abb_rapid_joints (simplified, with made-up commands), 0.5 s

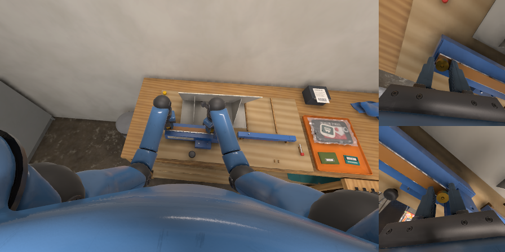R joints -18 15 82 0 -97 150, 506 -77 908, 0 0 -100, 75 -67 0, 29. L joints -7 10 89 0 -99 -157, 497 162 908, 0 0 -100, 27 -96 0, 32. Torso joints 805. Base. Camera 94 6 1711, 46 4 -89, 9 -100 0
T_ROB_R: MoveAbsJ [-17.8,14.8,82.5,0.2,-97.4,149.7], v10, fine, tool0;
T_ROB_R: g_MoveTo 28.5;
T_ROB_L: MoveAbsJ [-7.5,10.3,88.7,-0.1,-99.1,-156.9], v10, fine, tool0;
T_ROB_L: g_MoveTo 32.1;
Set_torso [804.9];
Set_base [0.0,0.0,0.0];

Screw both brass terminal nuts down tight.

T_ROB_R: MoveAbsJ [-18.7,13.7,84.0,0.1,-97.9,103.4], v20, fine, tool0;
T_ROB_L: MoveAbsJ [-7.5,10.6,88.3,0.0,-99.1,-107.4], v10, fine, tool0;
Set_base [-0.1,0.1,0.0];
